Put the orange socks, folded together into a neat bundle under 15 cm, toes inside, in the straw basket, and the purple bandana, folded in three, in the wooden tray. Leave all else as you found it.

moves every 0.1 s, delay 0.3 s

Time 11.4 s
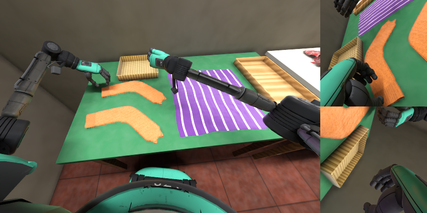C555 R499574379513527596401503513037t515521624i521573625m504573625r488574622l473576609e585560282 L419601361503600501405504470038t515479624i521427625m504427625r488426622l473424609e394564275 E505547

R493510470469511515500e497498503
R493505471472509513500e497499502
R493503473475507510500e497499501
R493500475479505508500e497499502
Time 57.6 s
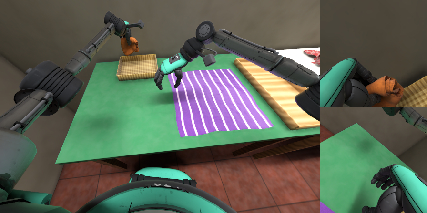C555 R508581336497600500401497490052t515514625i521580625m504580626r488581622l472583609e592542284 L455573424496591540509541409009t510474624i521450625m502450627r488451622l472451609e429548302 E505547

L499499500
hold
L500498500
hold
L500499500
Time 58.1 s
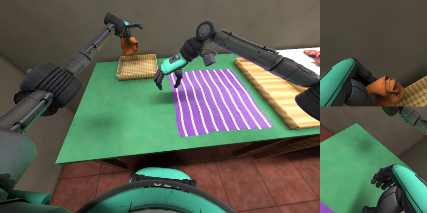C555 R508581336497600500401497490052t515514625i521580625m504580626r488581622l472583609e592542284 L454573424496591541509541409009t510474624i521450625m502450627r488451622l472451609e429548302 E505547

hold
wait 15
L500504500501500500500
L500511501502500500500
L499521503505499501500
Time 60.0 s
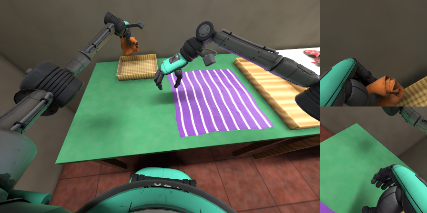C555 R508581336497600500401497490052t515514625i521580625m504580626r488581622l472583609e592542284 L454572424496591541509541409009t510474624i521450625m502450627r488451622l472451609e429548302 E505547

L499530504507499501500
L500536503507500501500
L500537501507500501500
L501533498505500500500
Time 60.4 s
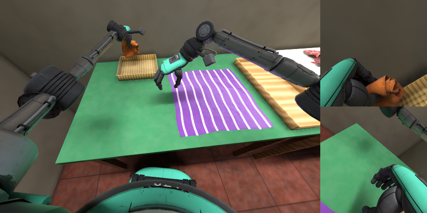C555 R508581336497600500401497490052t515514625i521580625m504580626r488581622l472583609e592542284 L454579425495589545509546411009t510474624i521450625m502450627r488451622l472451609e430551302 E505547

L501527493
L501521487499499500500
L501516482496499500500
L502512480493500499500e484506492
